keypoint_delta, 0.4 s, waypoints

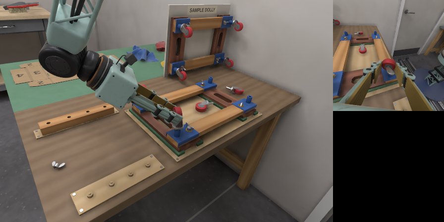R 41 359 549, 79 58 22, 26 0 -96, 48. Base. Camera 1297, 4 54 84, 100 -7 0

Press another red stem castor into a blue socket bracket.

R500502500503502490498501509 B500500500
